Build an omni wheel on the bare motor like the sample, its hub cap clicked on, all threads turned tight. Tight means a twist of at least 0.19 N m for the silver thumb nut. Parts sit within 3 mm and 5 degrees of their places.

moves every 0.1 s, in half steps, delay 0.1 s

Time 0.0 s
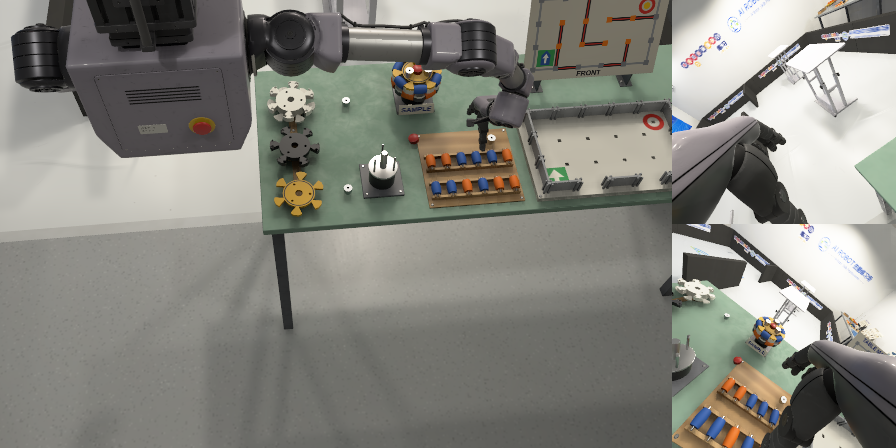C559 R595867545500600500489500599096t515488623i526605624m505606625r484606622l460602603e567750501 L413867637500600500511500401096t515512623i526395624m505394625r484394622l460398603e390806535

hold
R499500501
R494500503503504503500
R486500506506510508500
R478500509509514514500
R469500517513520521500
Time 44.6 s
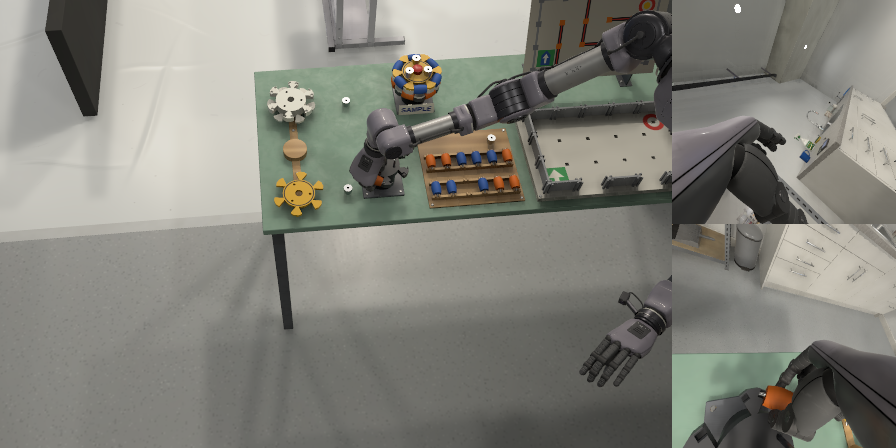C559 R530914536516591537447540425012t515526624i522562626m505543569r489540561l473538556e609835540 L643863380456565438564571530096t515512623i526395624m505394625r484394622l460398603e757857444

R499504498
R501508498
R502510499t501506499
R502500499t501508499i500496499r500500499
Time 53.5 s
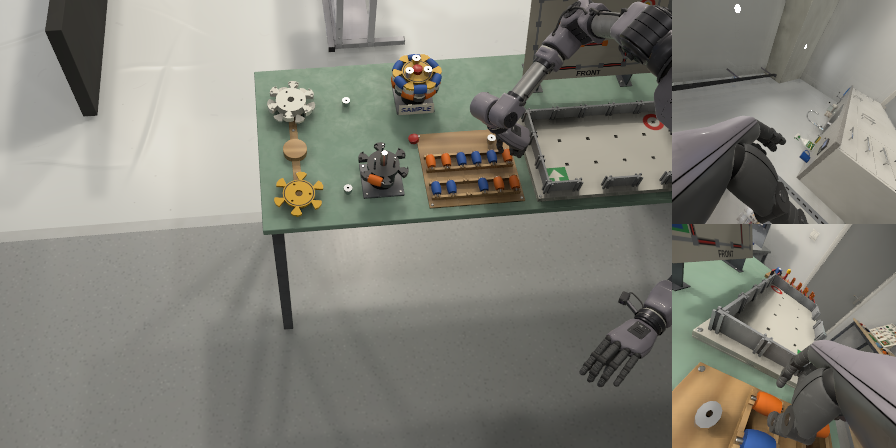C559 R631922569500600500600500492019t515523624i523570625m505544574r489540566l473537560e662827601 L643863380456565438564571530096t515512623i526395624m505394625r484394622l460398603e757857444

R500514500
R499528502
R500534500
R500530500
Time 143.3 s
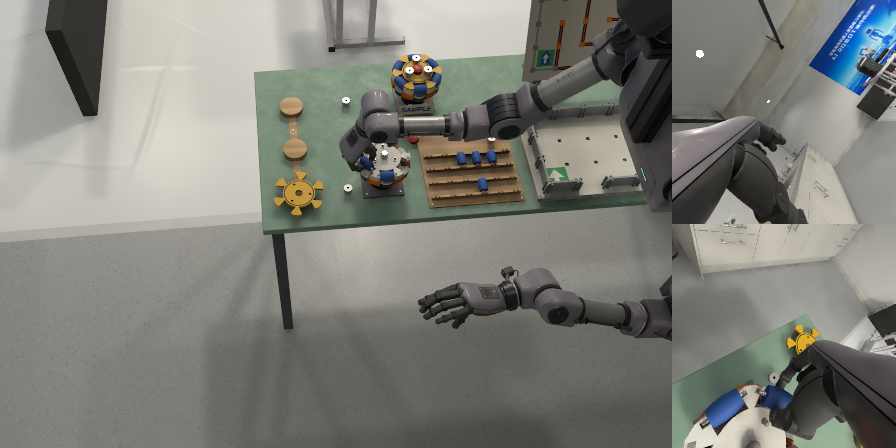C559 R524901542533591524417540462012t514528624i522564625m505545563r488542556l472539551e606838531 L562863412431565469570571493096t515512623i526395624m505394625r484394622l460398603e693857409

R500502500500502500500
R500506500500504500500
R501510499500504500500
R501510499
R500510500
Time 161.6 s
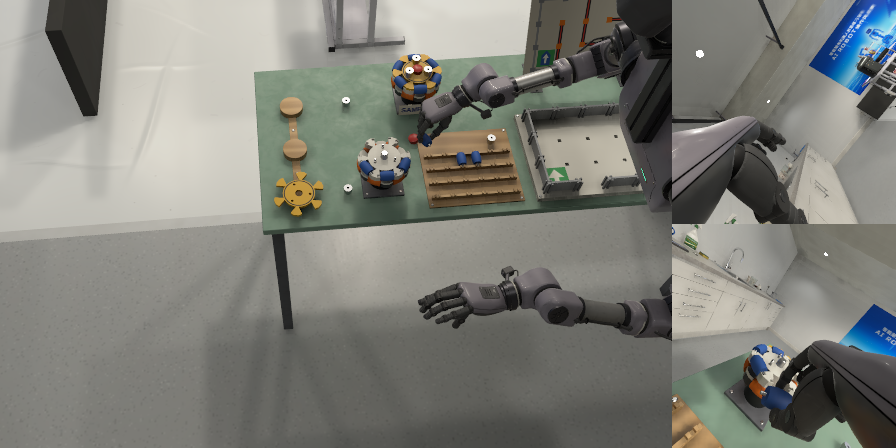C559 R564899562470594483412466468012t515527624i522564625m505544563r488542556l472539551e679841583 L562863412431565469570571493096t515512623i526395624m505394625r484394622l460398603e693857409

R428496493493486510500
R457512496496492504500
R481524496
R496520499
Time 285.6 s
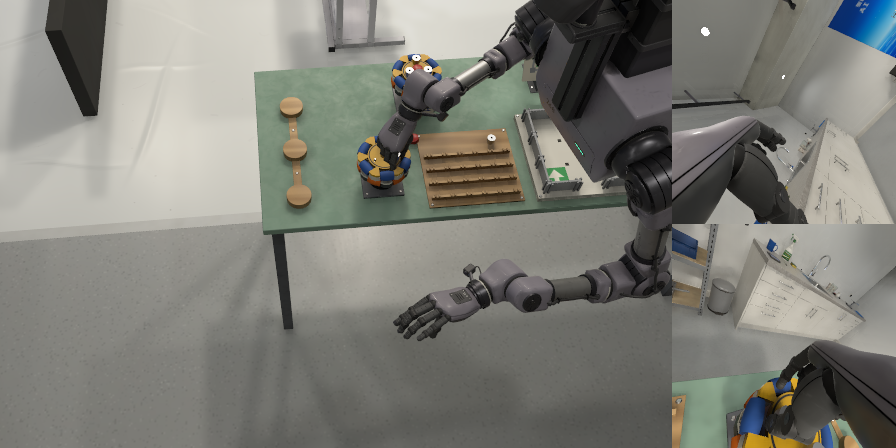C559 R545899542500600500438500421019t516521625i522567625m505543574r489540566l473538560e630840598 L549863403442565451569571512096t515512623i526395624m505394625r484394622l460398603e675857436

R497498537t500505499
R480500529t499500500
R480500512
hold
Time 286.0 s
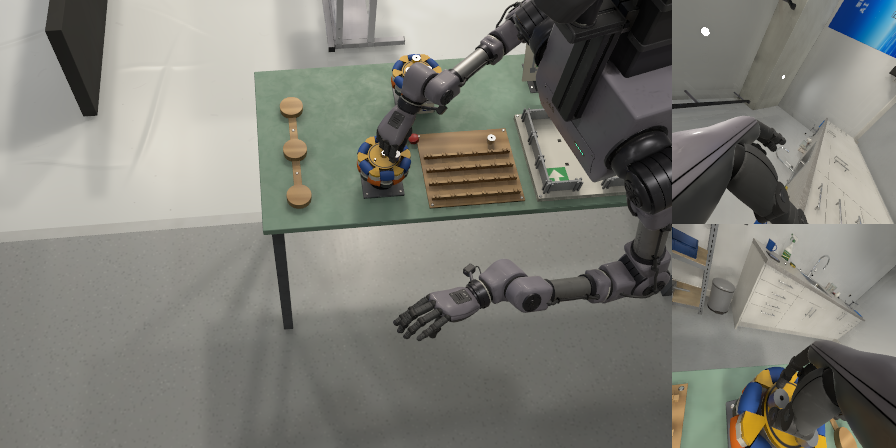C559 R544899548500600500439500421013t516527624i522567625m505543574r489540566l473538560e627833607 L548863403442565451569571512096t515512623i526395624m505394625r484394622l460398603e675857436

hold
hold
hold
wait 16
R500500500500476500500
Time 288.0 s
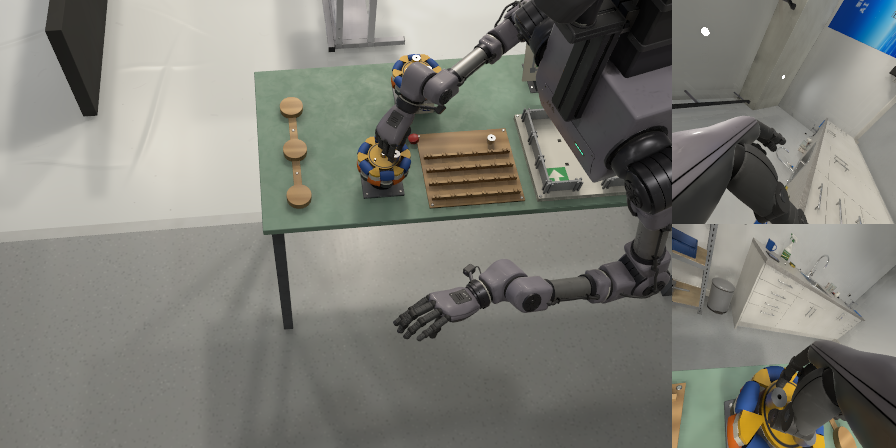C559 R544899548500600500439500421014t516526624i522567625m505543574r489540566l473538560e626832607 L549863403442565451569571512096t515512623i526395624m505394625r484394622l460398603e675857436

R499500498500450500500
R497498499500438500500
R499498498500438500500
R501500497499438498500
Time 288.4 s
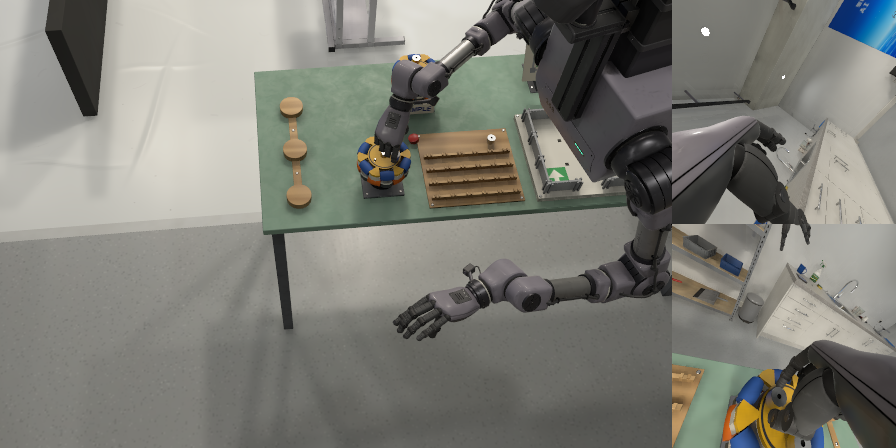C559 R544899548500600500467500405014t516526624i522567625m505543574r489540566l473538560e618829611 L548863403442565451569571512096t515512623i526395624m505394625r484394622l460398603e675857436

R499500498499440498500
R499498498499448498500
R501498497500462500500
R502500499500480500500
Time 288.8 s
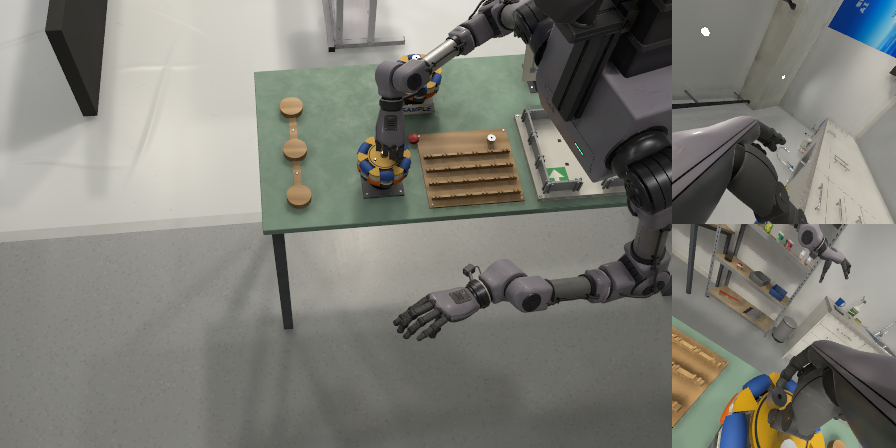C559 R544899548500600500507500400014t515526624i522567625m505543574r489540566l473538560e609831609 L548863403442565451569571512096t515512623i526395624m505394625r484394622l460398603e675857436

R500500500
R500500500499498498500
hold
hold
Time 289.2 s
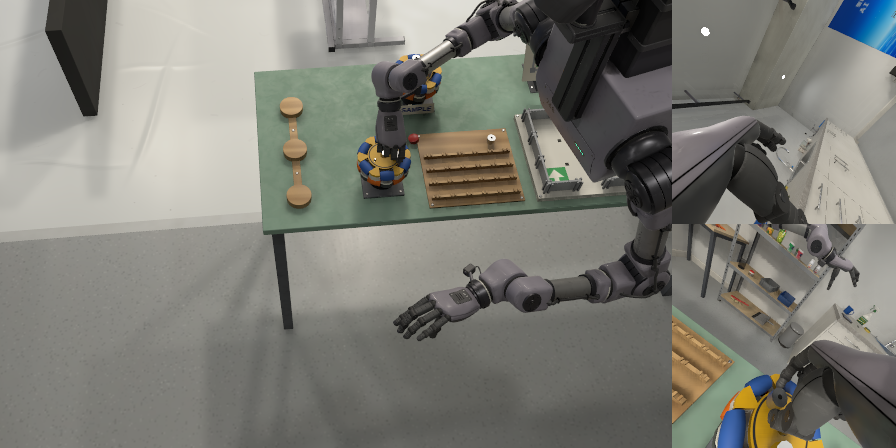C559 R544899547500600499513499401014t515526624i522567625m505543574r489540566l473538560e608833608 L549863403442565451569571512096t515512623i526395624m505394625r484394622l460398603e675857436

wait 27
Rt500502500i500499500
R500502500t500505500i500496500
hold
Rt500505500i500496500
Rt500501500i500499500
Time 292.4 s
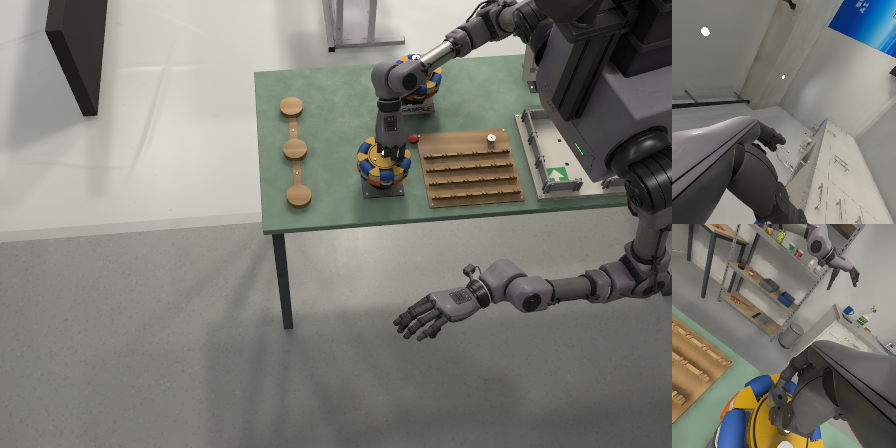C559 R544899547500600499513499401010t515529625i522565625m505543574r489540566l473538560e608833607 L549863403442565451569571512096t515512623i526395624m505394625r484394622l460398603e675857436

Rt501513496i499488496m500500499r500500499l500500499
Rt502526490i498476490m500500497r500500497l500500497
Rt504534485i498468484
R500498500500504500500m500500497r500500497
R499498498500516500500t506533485i497468484m500500497r500500497l500500498
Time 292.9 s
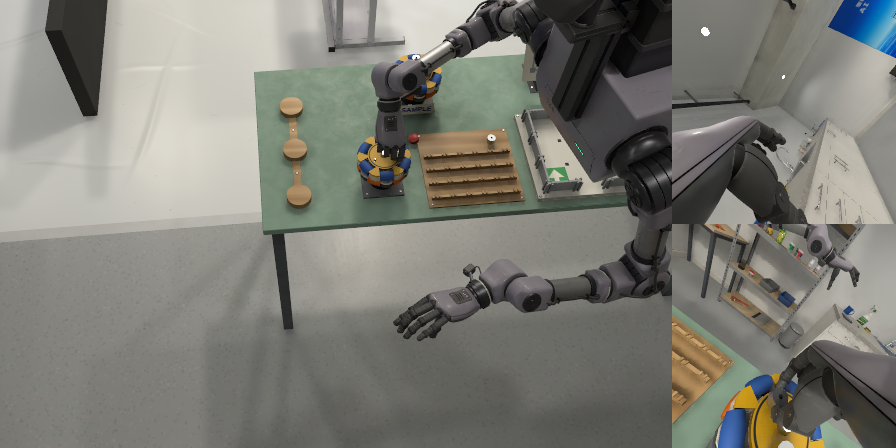C559 R544899548500600499513499401006t514532624i522563625m505544571r489540564l473538557e608833607 L549863403442565451569571512096t515512623i526395624m505394625r484394622l460398603e675857436

R497498499500528500500m500500497l500500498
R497498499501536502500t508533485m500500497r500500497l500500498
R496498500501538502500m500500497r500501497l500500498
R496498500501534502500
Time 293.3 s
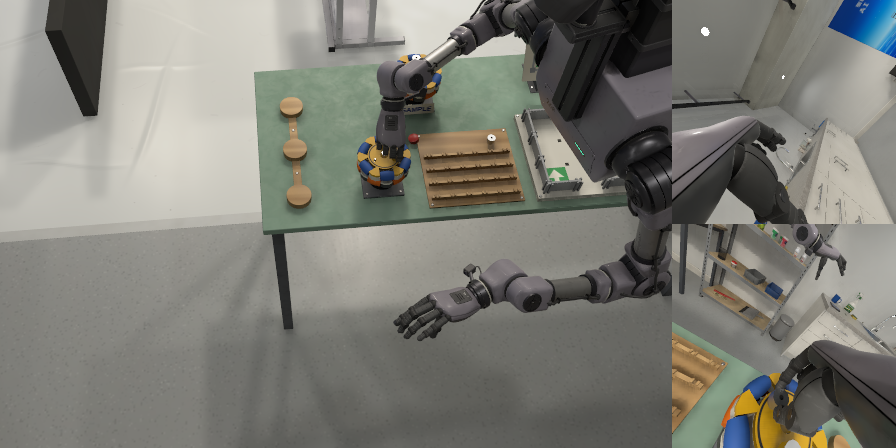C559 R544899548501600500495500400005t511532624i522562625m505544568r489540561l473538555e611830610 L549863403442565451569571512096t515512623i526395624m505394625r484394622l460398603e675857436

R497498502500530500500t510533485m500500497r500501497l500501498
R497498502498528501500
R497498502499526503500
R496498500501526502500t510533485m500501498r500501499l500501498
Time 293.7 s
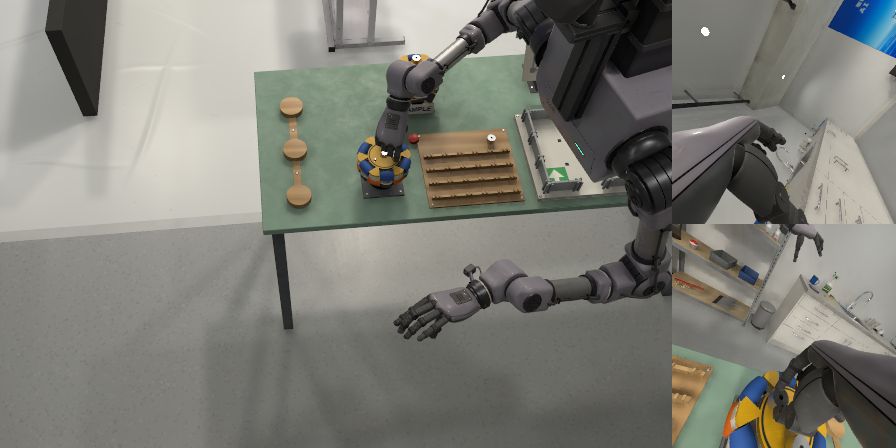C559 R544899548501600499473500404006t512532624i522562625m505544565r488541557l473539553e615828612 L549863403442565451569571512096t515512623i526395624m505394625r484394622l460398603e675857436

R497498499501526502500
R498498501500526500500
R498500501500526500500
R498500501500526500500
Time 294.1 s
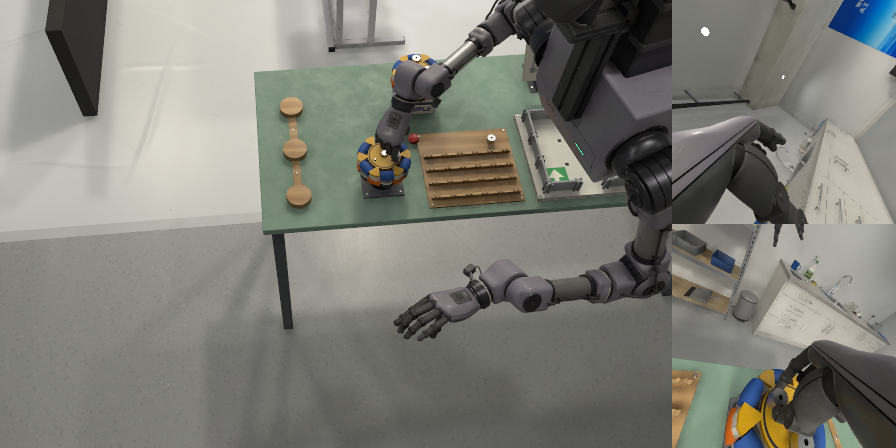C559 R544899548500600499455499410006t513532624i522562625m505545563r488542556l472539551e620829610 L549863403442565451569571512096t515512623i526395624m505394625r484394622l460398603e675857436

R498498501501526502500
R498498501501528502500
R498498501500526500500
R498498501500526500500
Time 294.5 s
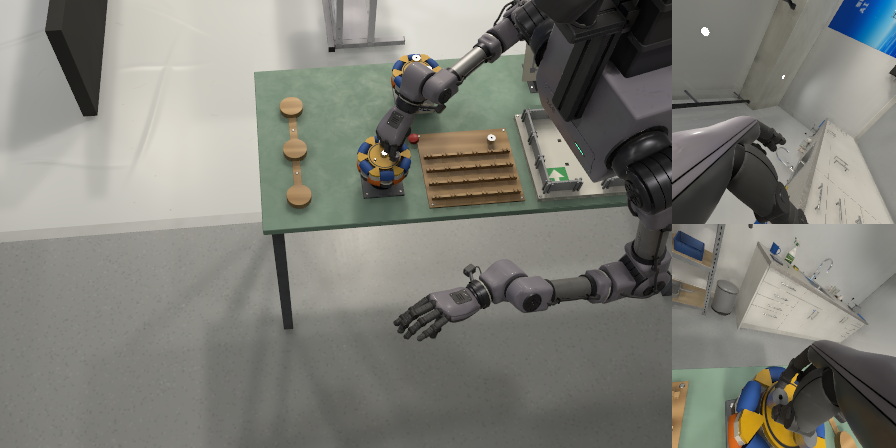C559 R544899548500600500439499421007t513532624i522562625m505545563r488542556l472539551e627832607 L549863403442565451569571512096t515512623i526395624m505394625r484394622l460398603e675857436

R498500501500526500500
R498500501500526500500t510534484i498468483r500501500l500501500
R498498501502526499500
R498498501503526501500
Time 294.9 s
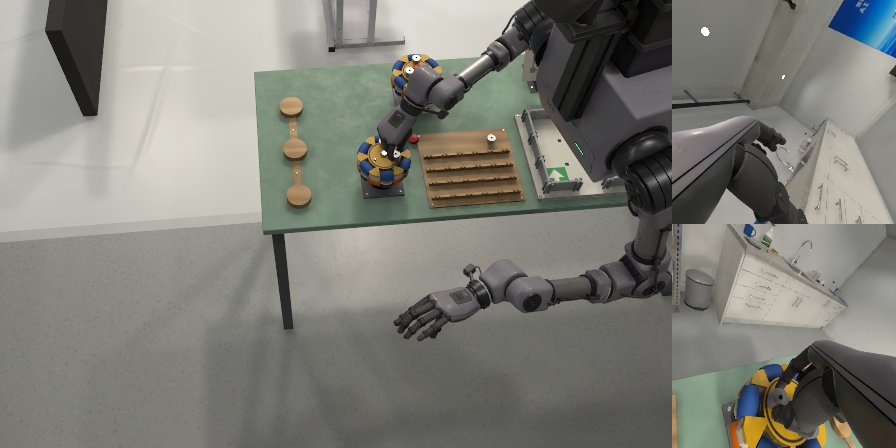C559 R544899548500600499425499433007t514532624i522562625m505545563r488542556l472540551e632836602 L549863403442565451569571512096t515512623i526395624m505394625r484394622l460398603e675857436

R498500501501526502500
R500500500500526500500
R500498500500526500500
R500498500500528500500
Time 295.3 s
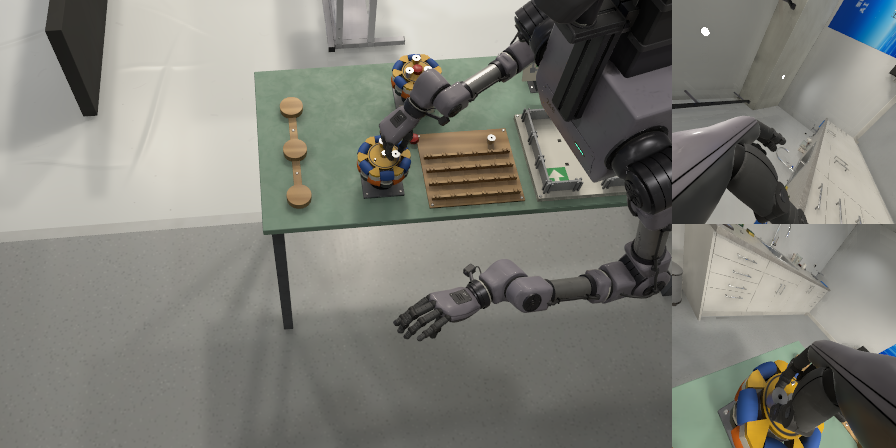C559 R544899548500600500414500448007t516532624i522562625m505545563r488543556l472540551e638840595 L549863403442565451569571512096t515512623i526395624m505394625r484394622l460398603e675857436

R500500500500526500500
R498500501500526500500
R500498500501526502500
R500498500501526502500
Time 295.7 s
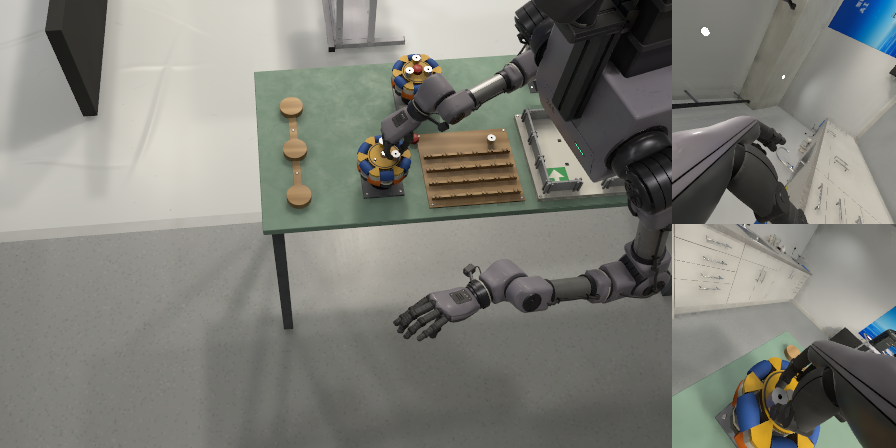C559 R545899548500600499406500466007t516531624i522562625m505545563r488543556l472540551e642843587 L549863403442565451569571512096t515512623i526395624m505394625r484394622l460398603e675857436

R500500500500526500500
R498500501500526500500
R498498501502526499500
R500498500502526499500
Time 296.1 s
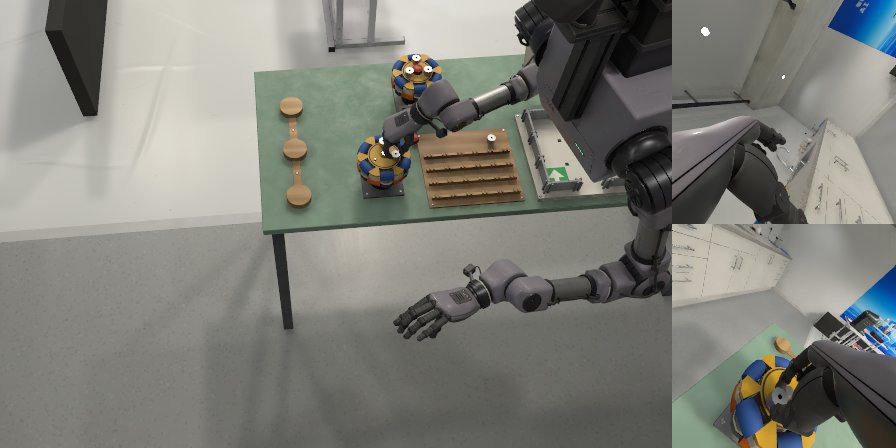C559 R545899548500600499401500484007t516531624i522562625m505545563r488543556l472540551e646846578 L549863403442565451569571512096t515512623i526395624m505394625r484394622l460398603e675857436

R500500500500526500500
R500500500500526500500
R500498500500526500500
R498498501501526502500
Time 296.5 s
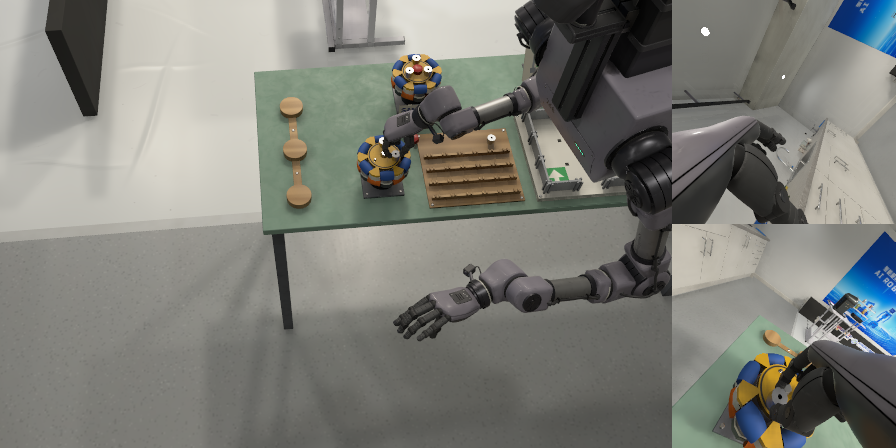C559 R545899548500600500400500503007t516532624i522562625m505545563r488543556l472540551e648849570 L549863403442565451569571512096t515512623i526395624m505394625r484394622l460398603e675857436

R498498501501526502500
R500498500500526500500
R498498501500526500500
R498498501502526499500
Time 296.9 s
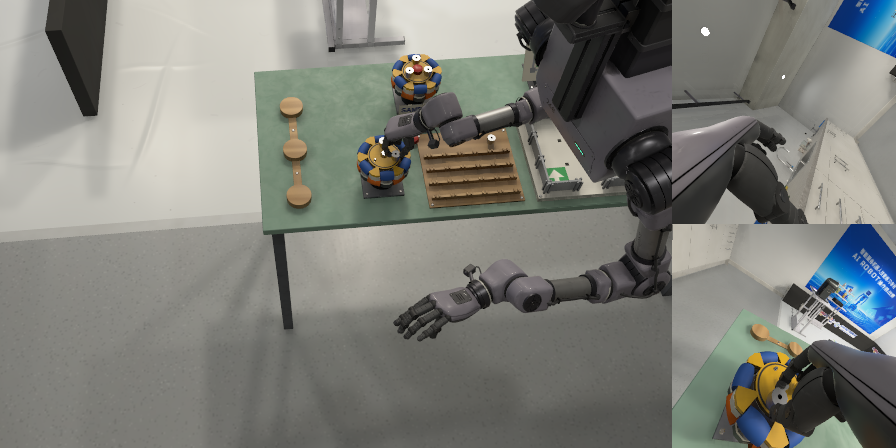C559 R545899548500600500402500522007t516531624i522562625m505545563r488543556l472540551e649851562 L549863403442565451569571512096t515512623i526395624m505394625r484394622l460398603e675857436

R500498500502526499500
R498500501500526500500
R498498501500526500500
R500498500500526500500
